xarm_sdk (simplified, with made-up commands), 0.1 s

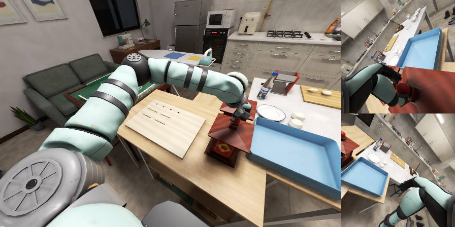R 379 -323 427, -1 0 -100, 92 -40 -1, 81, tips 13 -10 103, 18 89 104, 3 90 105. L 543 5 245, 0 0 -100, -85 52 0, 38, tips 12 -14 105, 18 -65 105, 3 -65 105. Base. Head 33 38. Camera 123 45 609, 59 43 -69, 54 -84 -6
right.set_servo_cartesian([379.0, -323.1, 426.9, -179.6, 0.1, 66.4])
right.set_gripper_position(850)
right.move_thumb(12.6, -10.3, 103.3)
right.move_index(17.8, 89.0, 104.3)
right.move_middle(3.4, 89.6, 105.3)
left.set_servo_cartesian([543.4, 5.2, 244.7, -180.0, 0.2, -121.5])
left.set_gripper_position(405)
left.move_thumb(12.4, -13.9, 104.5)
left.move_index(18.2, -65.1, 105.4)
left.move_middle(3.1, -64.9, 105.5)
base.move(0.0, 0.0, 0.0)
head.move(32.8, 38.0)

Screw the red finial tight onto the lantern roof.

right.set_servo_cartesian([378.8, -322.9, 427.1, -179.6, 0.1, 66.4])
left.set_servo_cartesian([542.2, 6.3, 245.2, -180.0, 0.2, -121.7])
left.set_gripper_position(370)
left.move_thumb(12.4, -16.9, 104.5)
left.move_index(17.2, -62.1, 105.4)
left.move_middle(3.1, -61.9, 105.5)
head.move(32.7, 37.9)
